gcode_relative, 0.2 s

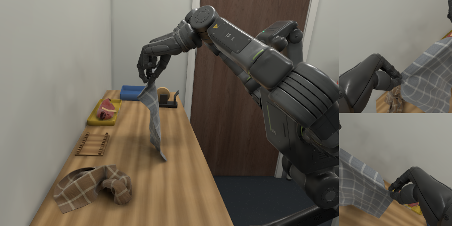R 586 -122 1075, 24 6 -97, 97 2 24, 0, tips 14 38 125, 26 49 125, 6 51 127, -10 43 56, -22 42 51. L 611 92 1075, 27 -13 -96, -92 25 -29, 0, tips 14 -37 126, 24 -47 125, 5 -51 127, -10 -42 56, -22 -42 51. Base. Camera 625 873 1231, -10 -94 -32, -99 8 6

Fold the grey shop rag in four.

T1 G91 G1 X-13.8 Y-0.6 Z6.2 A-0.4 B0.8 C-3.0 S0.0
T2 G91 G1 X7.8 Y-9.1 Z7.1 A0.3 B-1.4 C-4.0 S0.0
